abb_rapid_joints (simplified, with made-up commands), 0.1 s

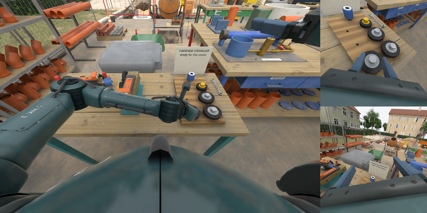R joints 19 71 22 139 -113 55 11, 432 -276 1252, 93 35 -7, 35 -86 36, 110. L joints 75 11 -98 111 22 -61 -108, 426 -145 915, 57 -57 -59, -71 -71 0, 48. Torso joints 372. Base. Head 0 50. Camera 106 0 1296, 64 0 -77, 0 -100 0
T_ROB_R: MoveAbsJ [19.3,71.2,21.8,138.6,-113.3,55.1,11.4], v10, fine, tool0;
T_ROB_R: g_MoveTo 110.0;
T_ROB_L: MoveAbsJ [75.4,11.2,-97.6,110.9,22.4,-60.7,-107.8], v10, fine, tool0;
T_ROB_L: g_MoveTo 48.4;
Set_torso [372.0];
Set_base [0.0,0.0,0.0];
Set_head [0.1,49.9];

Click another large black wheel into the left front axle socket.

T_ROB_R: MoveAbsJ [19.3,71.3,21.7,138.7,-113.4,55.1,11.5], v10, fine, tool0;
T_ROB_L: MoveAbsJ [72.7,9.4,-99.3,106.1,19.2,-57.7,-107.4], v300, fine, tool0;
Set_base [0.0,-0.1,0.0];
